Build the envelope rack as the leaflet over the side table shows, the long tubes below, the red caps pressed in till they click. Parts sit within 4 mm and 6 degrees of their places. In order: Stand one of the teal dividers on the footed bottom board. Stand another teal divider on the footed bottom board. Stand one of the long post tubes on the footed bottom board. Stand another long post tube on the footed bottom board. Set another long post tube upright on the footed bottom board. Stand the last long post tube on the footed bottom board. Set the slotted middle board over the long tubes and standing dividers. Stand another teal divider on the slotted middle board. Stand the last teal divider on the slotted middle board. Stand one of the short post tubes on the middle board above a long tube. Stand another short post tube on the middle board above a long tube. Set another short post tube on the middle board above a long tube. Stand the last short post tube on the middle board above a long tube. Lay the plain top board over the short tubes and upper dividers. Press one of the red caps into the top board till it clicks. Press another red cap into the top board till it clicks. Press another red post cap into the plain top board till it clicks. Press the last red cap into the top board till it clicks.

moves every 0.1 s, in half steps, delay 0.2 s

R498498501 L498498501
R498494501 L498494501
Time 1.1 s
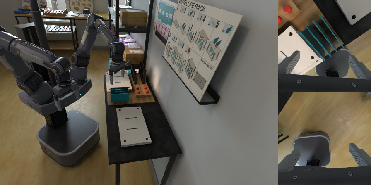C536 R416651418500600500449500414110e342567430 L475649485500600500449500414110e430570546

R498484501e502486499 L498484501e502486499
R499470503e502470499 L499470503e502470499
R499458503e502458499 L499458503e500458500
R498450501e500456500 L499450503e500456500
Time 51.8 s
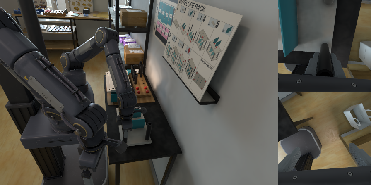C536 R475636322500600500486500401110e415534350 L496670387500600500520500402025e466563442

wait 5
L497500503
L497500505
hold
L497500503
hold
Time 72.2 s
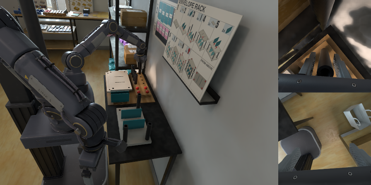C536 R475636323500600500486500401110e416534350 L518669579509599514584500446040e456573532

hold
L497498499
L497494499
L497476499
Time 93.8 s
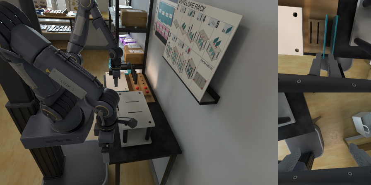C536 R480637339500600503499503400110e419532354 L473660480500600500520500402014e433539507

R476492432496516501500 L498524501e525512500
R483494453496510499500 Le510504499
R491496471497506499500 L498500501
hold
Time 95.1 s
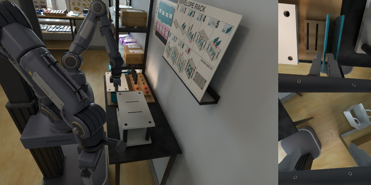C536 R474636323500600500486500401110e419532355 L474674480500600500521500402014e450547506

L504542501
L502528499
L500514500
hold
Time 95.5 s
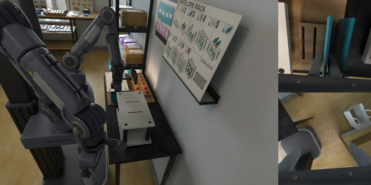C536 R475636323500600500486500401110e419532355 L475684481500600500521500402014e459552502

hold
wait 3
L500498500
hold
hold
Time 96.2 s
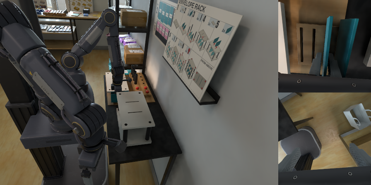C536 R474636323500600500486500401110e419532355 L476686480500600500521500402014e461553501

hold
L498498501500500500486
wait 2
L498500501
hold
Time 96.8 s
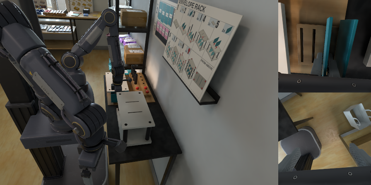C536 R474636323500600500486500401110e419532355 L476686481500600500521500402004e461553501

hold
L498490501
L498472501
L498446501
L498420501
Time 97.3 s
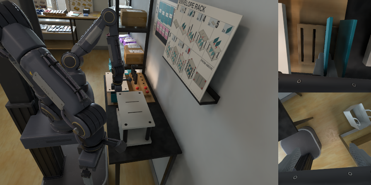C536 R475636323500600500486500401110e419532355 L476683481500600500521500402004e458551502

L498408501
L496412499
L497428499
L498450501
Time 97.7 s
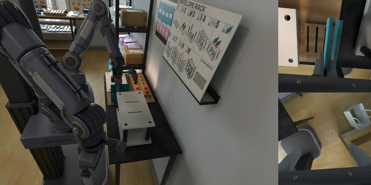C536 R474636323500600500486500401110e419532355 L476665481500600500521500402004e440542508

L498470501
hold
L500498500
hold
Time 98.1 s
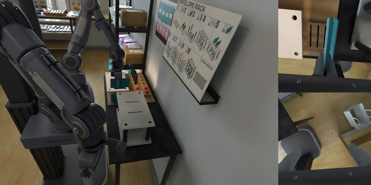C536 R474636323500600500486500401110e419532355 L475658481500600500521500402004e433540508

hold
L501480491
L506460479
L513440462
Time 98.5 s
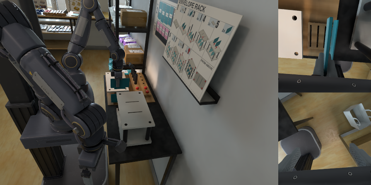C536 R474636323500600500486500401110e419532355 L476658480500600500521500402004e433540508

L519426448
L521422443
L523426440
L522442438
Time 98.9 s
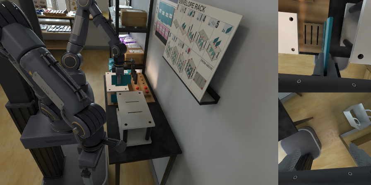C536 R474636323500600500486500401110e419532355 L479644472500600500521500402004e429537506

L523460434e531506486
L530478423e554510478
L537486406e570514463
L538490397e575516451
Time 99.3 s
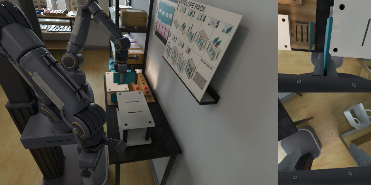C536 R474636323500600500486500401110e419532355 L484633457500600500521500402004e431537502

L540492395e572520443
L540492395e568522436
L537494400e560524432
L537494400e557528429
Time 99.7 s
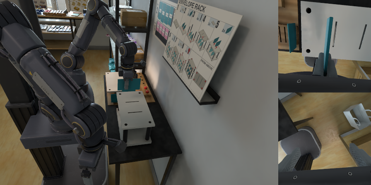C536 R475636323500600500486500401110e419532355 L494631433499600500521500402004e450541489

L534500409499500498500e547530432
L527518428
L518538452
L509542476
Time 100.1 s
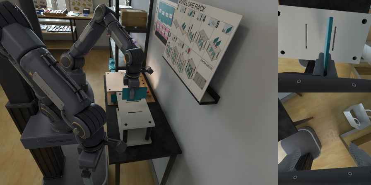C536 R474636322500600500486500401110e419532355 L502632413500600501521501402004e460548474

L502536493
L498520501
hold
hold
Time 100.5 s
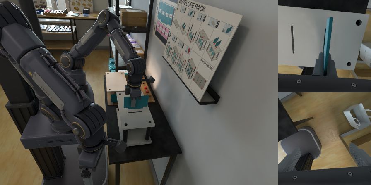C536 R474636323500600500486500401110e419532355 L503640410500600500521500402004e464551471

hold
hold
hold
L497498503
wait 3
L496514501
L496528501
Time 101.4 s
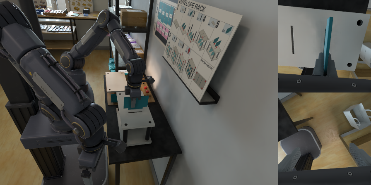C536 R474636323500600500486500401110e419532355 L503640410500600500521500402004e464551471

L497532503
L499524503
L499522503
L498520501
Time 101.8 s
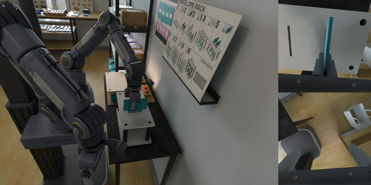C536 R475636322500600500486500401110e419532355 L503646410500600500521500402004e466552470

L496514501
hold
hold
L497502503500500500511
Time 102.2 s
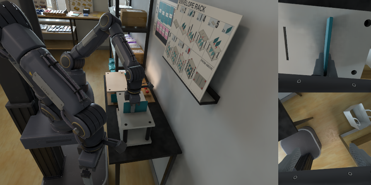C536 R474636323500600500486500401110e419532355 L503649410500600500521500402004e467553469

hold
hold
L498498501
L498486501
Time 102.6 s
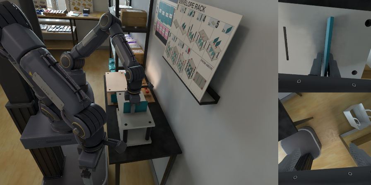C536 R475636323500600500486500401110e419532355 L503649410500600500521500402015e467554469

L498466501
L498442501
L496416501
L495406504e474476517
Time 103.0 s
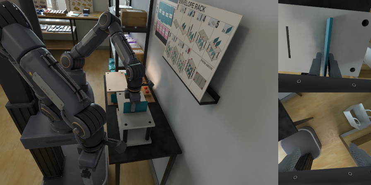C536 R474636323500600500486500401110e419532355 L503643410500600500521500402015e465551470

L493416511e477480520
L489444525
L481470540
L471494560
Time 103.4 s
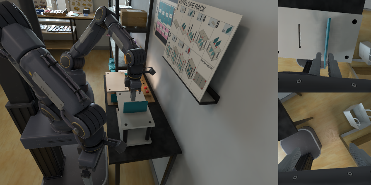C536 R474636323500600500486500401110e419532355 L502626412500600500521500402015e459546475

L464512579
L458526591
L455534594
L453536597
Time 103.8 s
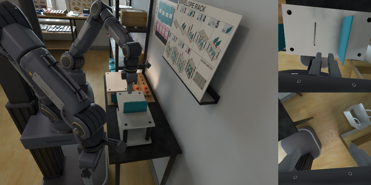C536 R474636323500600500486500401110e419532355 L495628428500600500521500402015e451541486

L454536599
L455536596
L453538597
L453538597
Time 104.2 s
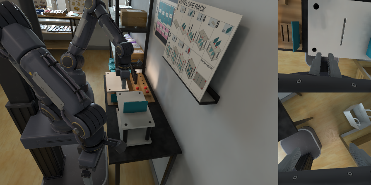C536 R474636323500600500486500401110e419532355 L486636448500600500521500402015e439538497

L455538596
L460548584
L468562565
L478576543e533516517
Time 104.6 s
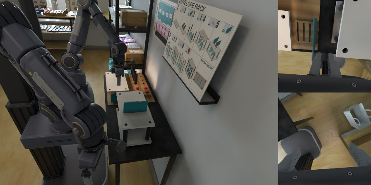C536 R474636323500600500486500401110e419532355 L478644466500600500521500402015e430537503

L490582520
L496572508
L498550501
L499530498
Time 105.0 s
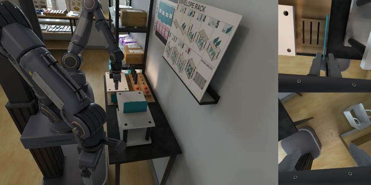C536 R474636323500600500486500401110e419532355 L474662474499600500521500402015e439541506

hold
hold
hold
hold
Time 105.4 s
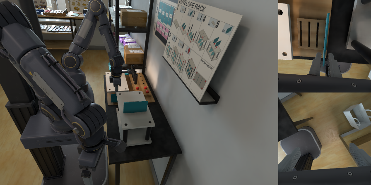C536 R474636323500600500486500401110e419532355 L474666474500600500521500402015e443543505

L501514502
L503532501
L505548503
L507558502
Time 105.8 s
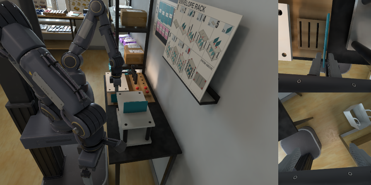C536 R474636323500600500486500401110e419532355 L475669474500600500521500402015e446544505

L507560502
L505556503
L503544501
L501530502e529520484
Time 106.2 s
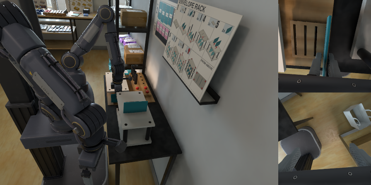C536 R474636323500600500486500401110e419532355 L476680474500600500521500402015e456549501

L500512500e513510494
Le504502499
hold
hold
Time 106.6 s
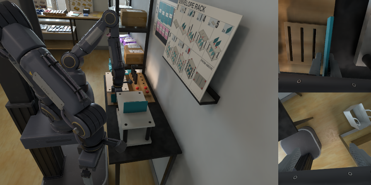C536 R474636323500600500486500401110e419532355 L477686474500600500521500402015e463554498

hold
hold
L498500501
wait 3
L500498500500500500486
hold
L498500501
hold
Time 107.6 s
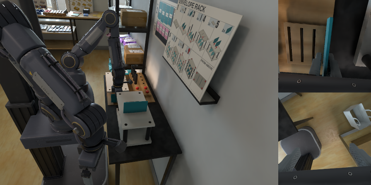C536 R474636323500600500486500401110e419532355 L477686474500600500521500402015e463554498

hold
hold
L498488501
L498470501
